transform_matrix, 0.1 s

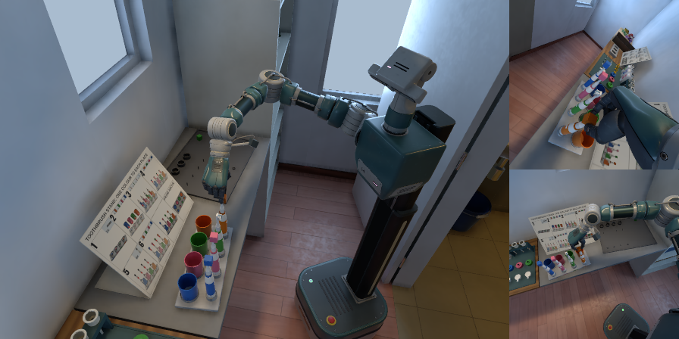R 590 -80 224, 1 0 -100, 46 89 0, 8, tips 16 30 124, 16 61 126, 6 45 62, -10 43 56, -22 42 51. Base. Camera 749 643 1002, -26 -70 -66, -94 33 2
matrix: -0.889 0.457 0.011 0.590 0.457 0.889 -0.001 -0.080 -0.010 0.004 -1.000 0.224; gripper: 0.008; thumb: 0.016 0.030 0.124; index: 0.016 0.061 0.126; middle: 0.006 0.045 0.062; ring: -0.010 0.043 0.056; little: -0.022 0.042 0.051
base: 0.000 0.000 0.000

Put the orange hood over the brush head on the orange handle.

matrix: -0.889 0.458 0.010 0.590 0.458 0.889 -0.001 -0.080 -0.010 0.004 -1.000 0.225; gripper: 0.010; thumb: 0.016 0.028 0.124; index: 0.016 0.062 0.126; middle: 0.006 0.045 0.063; ring: -0.010 0.044 0.055; little: -0.021 0.041 0.051
